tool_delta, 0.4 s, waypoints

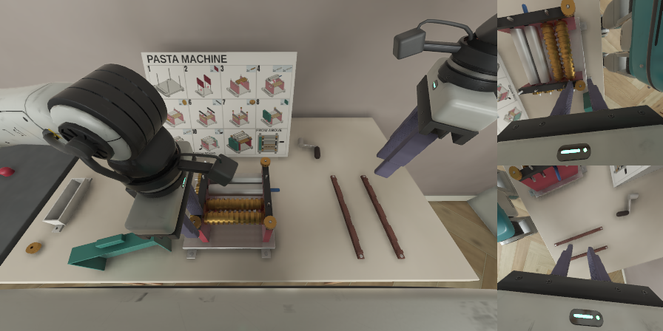R 269 276 216, 1 100 0, 47 0 88, 37. L -110 352 124, 0 100 0, 1 0 -100, 35. Base. Head 0 53. Camera 493, 0 80 60, 100 0 0

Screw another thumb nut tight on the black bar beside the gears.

R500500500 L501500499500500489500 B500500500 E500500
